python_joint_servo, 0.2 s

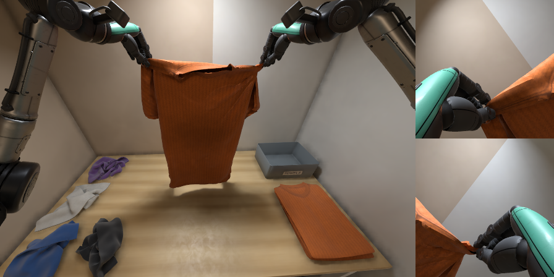R joints 81 48 -43 101 54 -67 28, 589 -184 678, 56 15 -82, 79 22 58, 0, tips 14 43 123, 23 52 126, 5 41 122, -12 47 122, -28 49 109. L joints 70 37 -24 101 45 -77 19, 590 196 678, 56 -14 -82, -79 20 -58, 0, tips 18 -43 125, 22 -57 127, 4 -46 125, -12 -47 121, -28 -49 109. Torso joints 449. Base. Head 0 34. Camera 90 1 727, 82 0 -57, 0 -100 0
right.servo_j([1.418, 0.837, -0.754, 1.758, 0.949, -1.173, 0.497])
right.gripper.move(0.000)
right.move_thumb(0.014, 0.043, 0.123)
right.move_index(0.023, 0.052, 0.126)
right.move_middle(0.005, 0.041, 0.122)
right.move_ring(-0.012, 0.047, 0.122)
right.move_little(-0.028, 0.049, 0.109)
left.servo_j([1.220, 0.642, -0.426, 1.757, 0.786, -1.345, 0.337])
left.gripper.move(0.000)
left.move_thumb(0.018, -0.043, 0.125)
left.move_index(0.022, -0.057, 0.127)
left.move_middle(0.004, -0.046, 0.125)
left.move_ring(-0.012, -0.047, 0.121)
left.move_little(-0.028, -0.049, 0.109)
torso.move(0.449)
base.move(0.000, 0.000, 0.000)
head.move(-0.001, 0.601)

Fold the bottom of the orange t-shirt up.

right.servo_j([1.418, 0.839, -0.753, 1.760, 0.950, -1.173, 0.497])
right.move_thumb(0.022, 0.082, 0.099)
right.move_index(0.017, 0.024, 0.112)
right.move_middle(0.006, 0.035, 0.118)
right.move_ring(-0.012, 0.048, 0.122)
left.servo_j([1.220, 0.642, -0.425, 1.759, 0.786, -1.347, 0.338])
left.move_thumb(0.022, -0.086, 0.097)
left.move_index(0.019, -0.028, 0.113)
left.move_middle(0.006, -0.035, 0.118)
left.move_little(-0.028, -0.050, 0.109)
base.move(0.009, 0.000, 0.012)
